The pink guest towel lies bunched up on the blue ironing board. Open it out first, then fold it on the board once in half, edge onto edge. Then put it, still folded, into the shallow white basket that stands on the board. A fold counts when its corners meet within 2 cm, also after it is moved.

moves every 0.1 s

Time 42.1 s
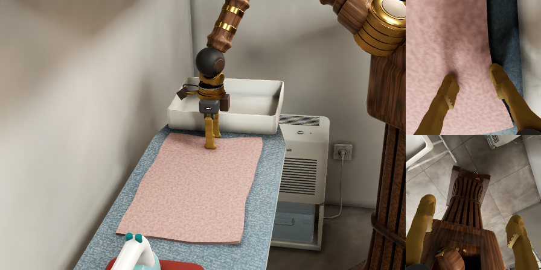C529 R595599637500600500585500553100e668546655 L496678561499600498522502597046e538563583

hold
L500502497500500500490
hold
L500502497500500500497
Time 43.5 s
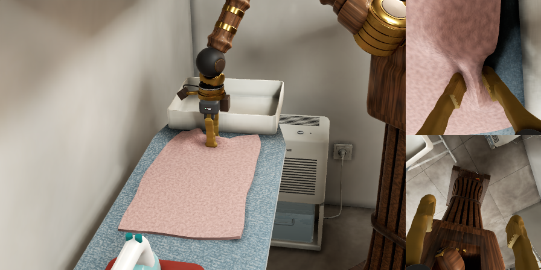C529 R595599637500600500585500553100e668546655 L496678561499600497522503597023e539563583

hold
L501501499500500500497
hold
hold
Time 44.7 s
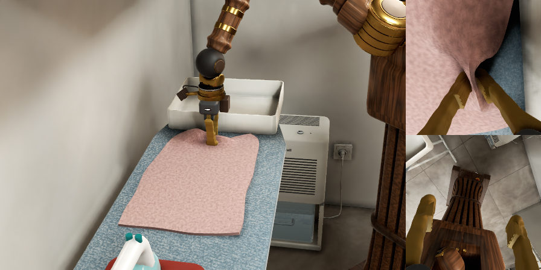C529 R594599637500600500585500553100e668546655 L496678561499600497522503597005e538563583

hold
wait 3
L499491493508499498500e492501492
L498482487517499496500e481489469
L495475477524499494500
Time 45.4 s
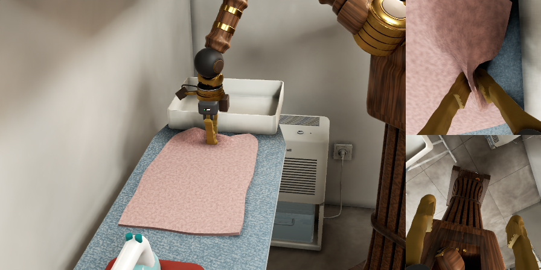C529 R594599637500600500585500553100e669546655 L495676560501600505522495598005e536560577

L494475470528500493500
L492477464528501493500
L491479460527501493500
L490482455523500494500
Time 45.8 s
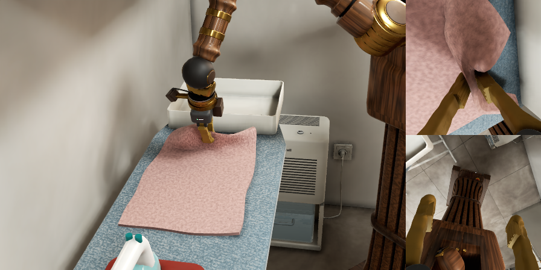C529 R594599637500600500585500553100e669546655 L493668549508592537520462590004e526555550

L489485451520500495500
L489487448517500495500e483524453
L488488449516500496500e485528457
L490489456514500496500
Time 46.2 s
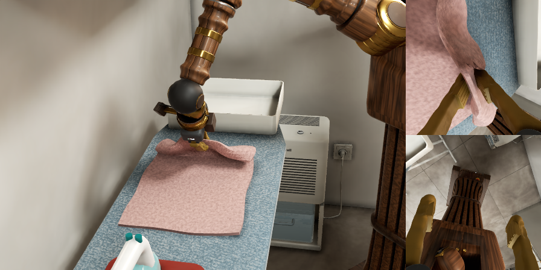C529 R594599637500600500585500553100e669546655 L489663531513581557518442579004e521561530

L492491465512500497500
L496494478
hold
hold
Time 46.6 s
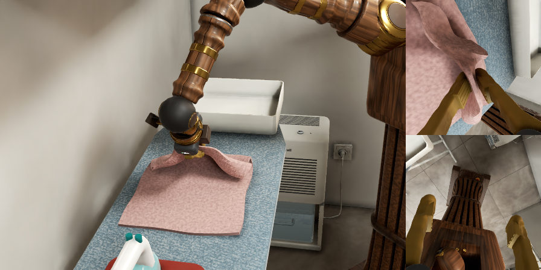C529 R594599637500600500585500553100e669546655 L487661522515575565516433573004e519567520

hold
hold
hold
hold
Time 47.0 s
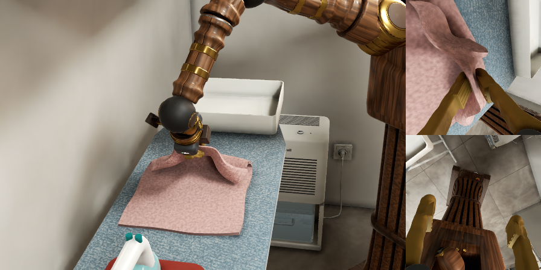C529 R594599637500600500585500553100e669546655 L487661522515575565516433573004e519567520

hold
L502499499501500500500
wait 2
L501500499
hold
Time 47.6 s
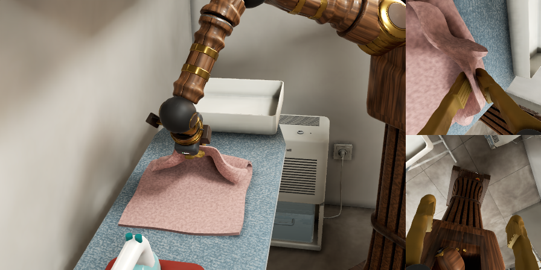C529 R594599637500600500585500553100e668546655 L487661522515574565516433572004e520567520

hold
hold
L498496488
L495493477
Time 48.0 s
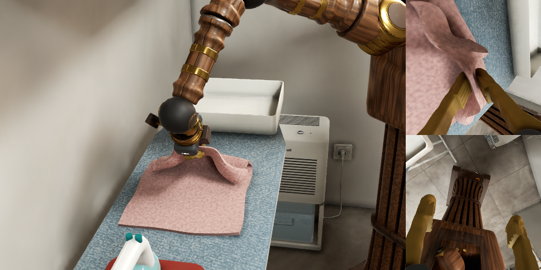C529 R594599637500600500585500553100e668546655 L487660521515574565516433572004e519567520

L491490464
L489490455500500500500
L488495450497500501500
L487502449494500502500
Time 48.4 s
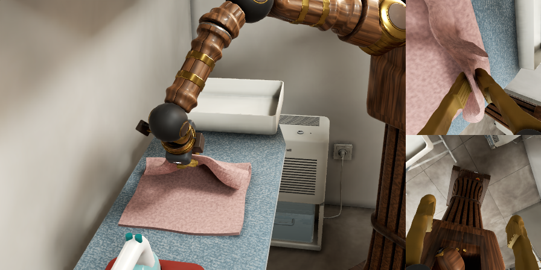C529 R594599637500600500585500553100e669546655 L483658505515576564517434574004e519572512

L488511451491500503500
L489519455489500503500
L491526462487500504500
L493529469485500504500
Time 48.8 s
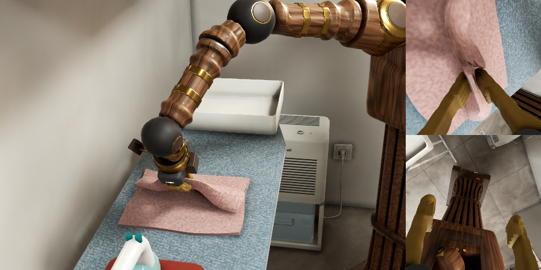C529 R594599637500600500585500553100e669546655 L480663492513582555518443580004e519581506

L495529477486499504500
L497525483487499504500
L499516489
L500507494495500502500
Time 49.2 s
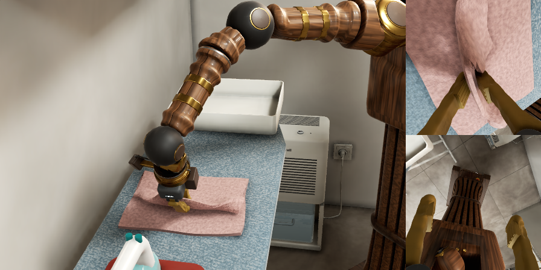C529 R594599637500600500585500553100e669546655 L479673486509590543519456588004e519584505

L500501497
hold
hold
hold
L500501495507500498500
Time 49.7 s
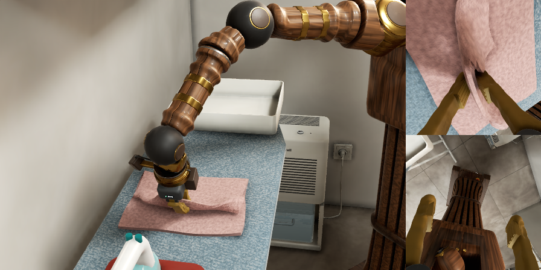C529 R594599637500600500585500553100e668546655 L478673485509591541520458589004e519583506

L500502491513501496500
L501503490512500496500
hold
hold
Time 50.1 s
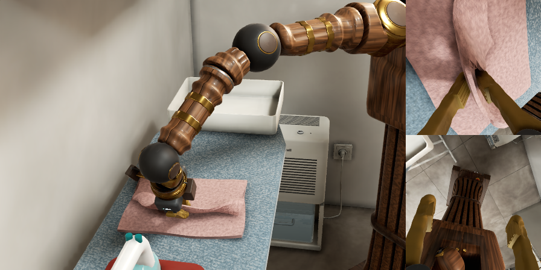C529 R594599636500600500584500553100e668546655 L478674483512585551518447583004e521593497

hold
hold
L500499496493500503518
L500499493486500505539
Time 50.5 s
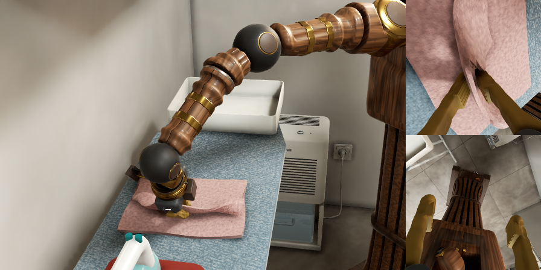C529 R594599637500600500585500553100e668546655 L478674483511586550519449584008e521592498

L499498492479500506500
L500499491476500506538
L500500490475500506500
L500500491476501506500e493477550
